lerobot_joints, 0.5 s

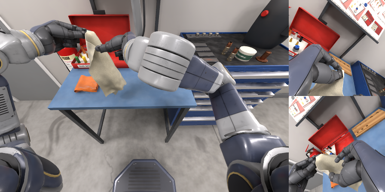R joints 3 88 -53 117 34 -98 144, 419 117 1182, 33 90 -28, 91 -38 -16, 16, tips 15 25 125, 15 68 126, 6 43 75, -10 40 66, -21 39 59. L joints 60 67 -33 120 72 -74 92, 479 184 1191, 41 -88 -26, -91 -42 0, 0, tips 16 -39 125, 18 -53 126, 7 -45 63, -10 -43 56, -22 -42 51. Torso joints 485. Base. Head 0 52. Camera 108 1 1339, 61 0 -79, 0 -100 0
{"right_j1.pos": 3.4, "right_j2.pos": 88.0, "right_j3.pos": -52.7, "right_j4.pos": 117.1, "right_j5.pos": 34.2, "right_j6.pos": -97.7, "right_j7.pos": 144.3, "right_grip.pos": 16, "right_thumb_x.pos": 14.8, "right_thumb_y.pos": 25.2, "right_thumb_z.pos": 124.6, "right_index_x.pos": 14.8, "right_index_y.pos": 68.4, "right_index_z.pos": 125.5, "right_middle_x.pos": 6.3, "right_middle_y.pos": 43.3, "right_middle_z.pos": 74.6, "right_ring_x.pos": -9.9, "right_ring_y.pos": 40.3, "right_ring_z.pos": 65.8, "right_little_x.pos": -21.5, "right_little_y.pos": 39.1, "right_little_z.pos": 59.4, "left_j1.pos": 59.9, "left_j2.pos": 66.8, "left_j3.pos": -32.8, "left_j4.pos": 119.7, "left_j5.pos": 71.7, "left_j6.pos": -74.0, "left_j7.pos": 92.0, "left_grip.pos": 0, "left_thumb_x.pos": 15.6, "left_thumb_y.pos": -39.3, "left_thumb_z.pos": 125.5, "left_index_x.pos": 17.9, "left_index_y.pos": -52.8, "left_index_z.pos": 126.1, "left_middle_x.pos": 6.6, "left_middle_y.pos": -44.8, "left_middle_z.pos": 62.7, "left_ring_x.pos": -9.8, "left_ring_y.pos": -42.7, "left_ring_z.pos": 55.5, "left_little_x.pos": -21.9, "left_little_y.pos": -41.7, "left_little_z.pos": 50.5, "t1.pos": 485.1, "forward.pos": 0.0, "left.pos": 0.0, "turn_left.pos": 0.0, "pan.pos": 0.0, "tilt.pos": 51.9}

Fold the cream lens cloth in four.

{"right_j1.pos": 0.7, "right_j2.pos": 87.4, "right_j3.pos": -55.1, "right_j4.pos": 114.2, "right_j5.pos": 31.3, "right_j6.pos": -95.9, "right_j7.pos": 144.8, "right_grip.pos": 16, "right_thumb_x.pos": 14.8, "right_thumb_y.pos": 24.8, "right_thumb_z.pos": 124.6, "right_index_x.pos": 15.2, "right_index_y.pos": 69.1, "right_index_z.pos": 125.6, "right_middle_x.pos": 6.1, "right_middle_y.pos": 43.3, "right_middle_z.pos": 74.7, "right_ring_x.pos": -9.9, "right_ring_y.pos": 40.2, "right_ring_z.pos": 65.8, "right_little_x.pos": -20.9, "right_little_y.pos": 39.3, "right_little_z.pos": 58.5, "left_j1.pos": 59.9, "left_j2.pos": 66.8, "left_j3.pos": -32.8, "left_j4.pos": 119.7, "left_j5.pos": 71.7, "left_j6.pos": -74.0, "left_j7.pos": 92.0, "left_grip.pos": 0, "left_thumb_x.pos": 15.9, "left_thumb_y.pos": -54.9, "left_thumb_z.pos": 119.9, "left_index_x.pos": 18.3, "left_index_y.pos": -38.6, "left_index_z.pos": 120.5, "left_middle_x.pos": 6.6, "left_middle_y.pos": -44.7, "left_middle_z.pos": 62.7, "left_ring_x.pos": -9.9, "left_ring_y.pos": -42.9, "left_ring_z.pos": 55.3, "left_little_x.pos": -21.3, "left_little_y.pos": -41.1, "left_little_z.pos": 51.1, "t1.pos": 485.1, "forward.pos": 0.0, "left.pos": 0.0, "turn_left.pos": 0.0, "pan.pos": -0.1, "tilt.pos": 51.9}
